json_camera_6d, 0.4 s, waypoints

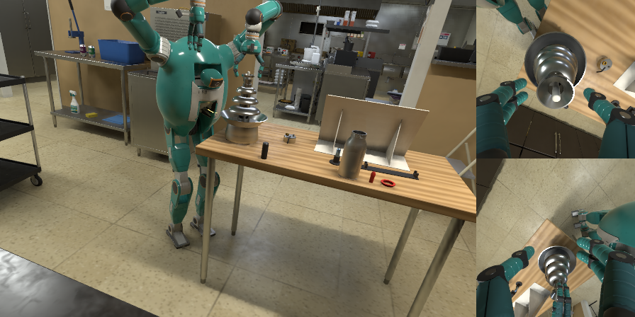R -172 -455 1217, -10 91 40, -40 -40 82, 66, tips 0 -42 145, 12 40 146, -12 41 147. L 46 -383 1354, -9 92 39, 99 4 15, 88, tips 0 53 145, 12 -52 147, -12 -52 147. Base. Camera 1336, 10 -91 -40
{"right": {"position": [-0.172, -0.455, 1.217], "rotation": [-0.910, 0.078, -0.408, -0.403, -0.400, 0.823], "gripper": 0.066, "thumb": [0.000, -0.042, 0.145], "index": [0.012, 0.040, 0.146], "middle": [-0.012, 0.041, 0.147]}, "left": {"position": [0.046, -0.383, 1.354], "rotation": [-0.118, -0.399, 0.909, 0.988, 0.040, 0.146], "gripper": 0.088, "thumb": [0.000, 0.053, 0.145], "index": [0.012, -0.052, 0.147], "middle": [-0.012, -0.052, 0.147]}, "base": [0.000, 0.000, 0.000]}

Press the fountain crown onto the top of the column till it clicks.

{"right": {"position": [-0.173, -0.454, 1.217], "rotation": [-0.910, 0.077, -0.408, -0.403, -0.402, 0.822], "gripper": 0.066, "thumb": [0.000, -0.043, 0.145], "index": [0.012, 0.042, 0.146], "middle": [-0.012, 0.041, 0.147]}, "left": {"position": [0.048, -0.402, 1.347], "rotation": [-0.113, -0.395, 0.912, 0.989, 0.041, 0.141], "gripper": 0.089, "thumb": [0.000, 0.054, 0.145], "index": [0.012, -0.053, 0.147], "middle": [-0.012, -0.052, 0.147]}, "base": [0.000, 0.000, 0.000]}
